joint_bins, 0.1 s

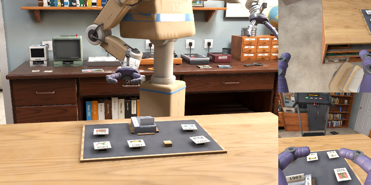R joints -52 -2 -8 118 68 12 109, 117 -509 1020, 47 -88 -8, -88 -47 0, 49, tips 0 -33 131, 0 33 132. L joints 86 63 -86 121 -44 -1 -172, 429 188 1151, 40 -62 -68, -78 -62 10, 126, tips 0 75 146, 0 -74 147. Torso joints 650. Base. Camera 730 -1383 1256, -52 82 -25, 85 53 0

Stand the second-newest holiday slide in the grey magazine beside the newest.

128 128 128 128 128 128 128 99 128 128 128 128 128 128 128 128 128 128 128 128 128 255 128 128 128 128 128 128 128 129 130 121
